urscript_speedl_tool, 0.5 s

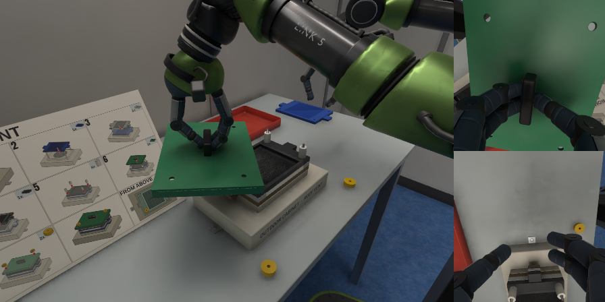R 246 267 693, 0 100 0, 68 0 -73, 43, tips 0 -31 145, 12 29 146, -12 30 147. L -46 226 405, 7 100 2, -99 7 -8, 7, tips 0 11 144, 12 -13 146, -12 -13 146. Base. Camera 467, -2 53 85, 100 4 0

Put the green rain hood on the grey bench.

speedl(in_tool([-0.001, 0.000, 0.000, 0.00, 0.00, 0.00]), a=5) # right
rq_move(167) # right
set_thumb([0.000, 0.000, 0.000]) # right
set_index([0.000, 0.000, 0.000]) # right
set_middle([0.000, 0.000, 0.000]) # right
speedl(in_tool([0.088, 0.141, 0.223, 0.02, -0.06, -0.78]), a=5) # left
rq_move(255) # left
set_thumb([0.000, 0.000, 0.000]) # left
set_index([0.000, 0.000, 0.000]) # left
set_middle([0.000, 0.000, 0.000]) # left
set_base([0.000, 0.000, 0.000])
